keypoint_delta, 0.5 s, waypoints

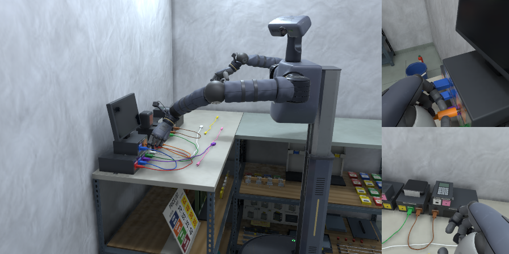R 163 345 1987, -22 87 -45, -90 0 44, 13, tips 17 27 106, 18 67 107, 6 44 74, -10 40 66, -21 39 59. L -198 551 1518, -47 87 12, 24 0 97, 1, tips 17 -34 106, 19 -56 108, 7 -45 64, -10 -43 57, -22 -42 52. Base. Camera 636, 0 29 96, 100 0 0

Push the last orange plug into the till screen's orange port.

R499500500500501501500501501t500500500i500500500m500499500r500500500l500500500 L488500505499501497501501505t504479488i504521485m499500499r499500499l500500500 B500500500
